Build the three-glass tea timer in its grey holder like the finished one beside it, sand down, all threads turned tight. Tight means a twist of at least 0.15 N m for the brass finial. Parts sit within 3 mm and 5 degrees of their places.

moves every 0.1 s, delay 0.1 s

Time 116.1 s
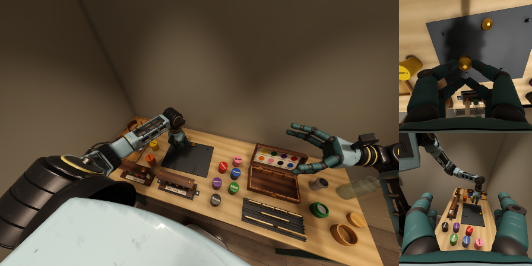C550 R570584305403512522520485597112t519434631i519566631m481566631r481434631e605594220 L468659358500600501593500462019t519517631i519482631m481492627r481507627e417599301

L481474435499482500500
L481474434499482500500
L481474434499482500500t500495499i500508498m500501500r500500501
L482475434499482500500t500493498i500511497m500504499r500496499
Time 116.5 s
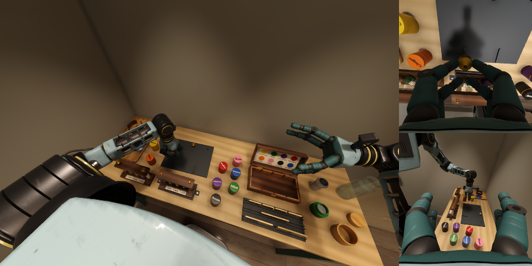C550 R570583305403512522520485597112t519434631i519566631m481566631r481434631e605594220 L463651339500600501598500481020t519517631i519481631m481487629r481513629e403594290

L483478436499481500500t500492498i500513496m500506498r500494498
L483484438499480500500i500512496m500504498r500496498
L485494446499480501500t500494498i500509497m500499500r500501500
L488505456499482501500t500496499i500507498m500496502r500504502
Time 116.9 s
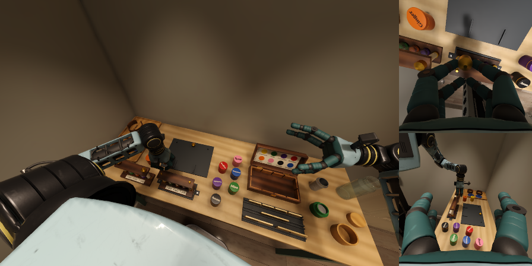C550 R570583305403512522520485597112t519434631i519566631m481566631r481434631e605594220 L458644320501600501600499500019t519517631i519482631m481492628r481509628e393589277

L492515470499485501500t500497499i500505498m500494502r500506502e500504466
L495521482499488500500t500498499i500504499m500495502r500505502e507511471
L498517491i500504499m500496501r500505501e508512480
L499511495r500503501
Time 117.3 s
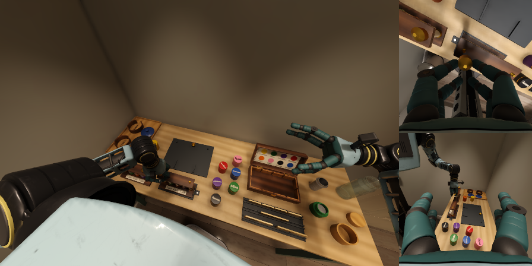C550 R570584305403512522521485597112t519434631i519566631m481566631r481434631e605594221 L455647309500600500598500518020t519517631i519481631m481487629r481513630e392589265

Lt500495498i500508497m500502499r500498499
Lt500493498i500512496m500506498r500493498
Lt500491498i500514495m500509497r500491497
Lt500491497i500515495m500508497r500492497
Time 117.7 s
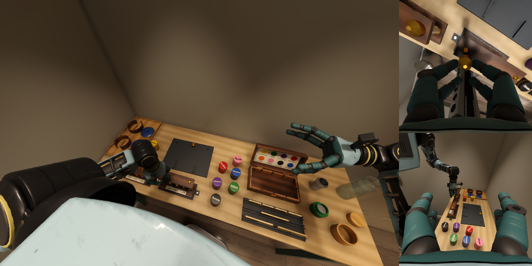C550 R570584305403512522521485597112t519434631i519566631m481566631r481434631e605594220 L455650308500600500598500521020t519517631i519481631m481487629r481513629e393591262

Lt500492498i500513496m500503499r500497499
L499500502t500495498i500510497m500498501r500502501
L499501504t500496499i500507498m500495502r500505502
L498502507501500500500t500497499i500506498m500494502r500506502
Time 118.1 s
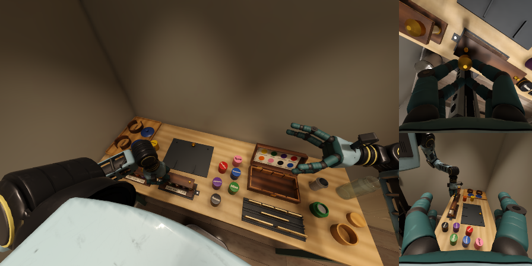C550 R570584305403512522521485597112t519434631i519566631m481566631r481434631e605594220 L454650308500600500598500521019t519517631i519482631m481492628r481508628e393591262

L498504509t500498500i500505499m500494502r500506502
L498505509502500499500i500504499m500495501r500505501
L498506507
L499506504i500503499
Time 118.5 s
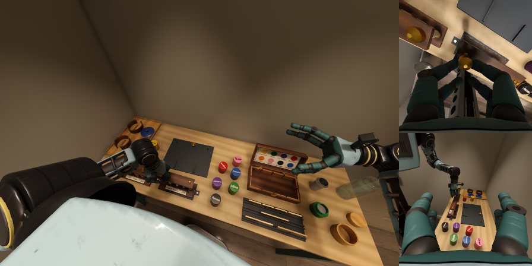C550 R570584305403512522521485597112t519434631i519566631m481566631r481434631e605594220 L454651310501600501598499521021t519518632i519481631m481486630r481514630e393592263

L499506502t500497499e505506495
L500505500t500496499i500505499m500501500r500499500e507509492
L500505499t500496498i500506498r500498499e509510491
L500504499t500495498i500508497m500503499r500497499e507508493
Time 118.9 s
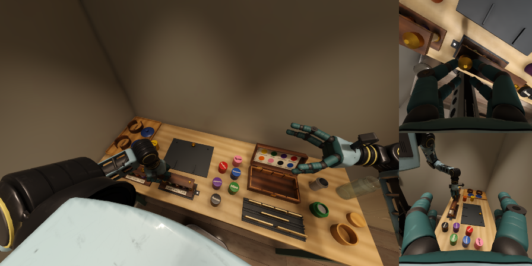C550 R570584305403512522521485597112t519434631i519566631m481566631r481434631e605594220 L454653312501600501598498521021t519518632i519481631m481485630r481516630e394593262

L500503499e504505496
Li500509497m500503499r500497499
Lt500493498i500511497m500505499r500495499
Li500512496m500505498r500495498
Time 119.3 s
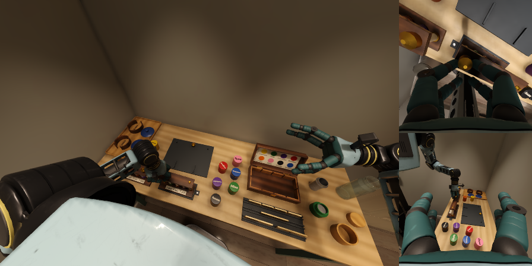C550 R570584305403512522521485597112t519434631i519566631m481566631r481434631e605594220 L454654312501600502598499521019t519517631i519482631m481487629r481513629e396595260

Lm500504499
Lt500494498i500509497m500501500r500499500
Lt500495499i500508498m500497501r500503501
L499500499500502500500t500497499i500506498m500495501r500505502
L497500499500515500500i500505499m500494502r500505502
